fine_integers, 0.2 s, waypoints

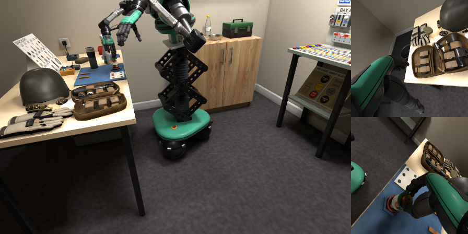R 457 -11 868, 0 0 -100, -13 99 0, 17, tips 15 31 124, 24 60 125, 7 65 125, -10 43 56, -22 42 51. L 346 478 1032, 0 1 -100, -85 -53 -1, 96, tips 15 12 123, 21 -106 124, 4 -106 125, -12 -107 122, -28 -104 102. Base. Camera 388 1541 1207, -19 -84 -51, -97 25 -5
45730,-1070,86818,-2023,31335,-16,1690,1535,3089,12400,2423,6040,12493,660,6518,12476,-989,4297,5591,-2180,4171,5104,34608,47783,103206,-27378,15191,44,9600,1511,1202,12308,2108,-10567,12423,402,-10621,12530,-1249,-10690,12154,-2809,-10438,10221,0,0,0

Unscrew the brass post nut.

45883,-1106,86883,-9020,30077,-11,224,1529,4195,12104,2306,5522,12414,649,5944,12274,-1000,4323,5573,-2145,4171,5103,34604,47801,103169,-27383,15196,45,9600,1511,1202,12308,2108,-10567,12423,402,-10621,12530,-1249,-10690,12154,-2810,-10438,10221,10,5,0
